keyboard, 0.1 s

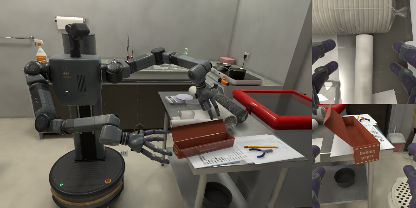R 71 559 792, 97 21 9, 9 0 -100, 151, tips 22 -86 176, 22 86 176, -22 86 176, -22 -86 176. L 361 508 1101, 46 88 8, 16 0 -99, 99, tips 22 59 176, 22 -59 176, -22 -60 176, -22 59 176. Camera 613, 2 40 92, 100 -5 0

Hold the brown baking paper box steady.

R> f1 L> f1
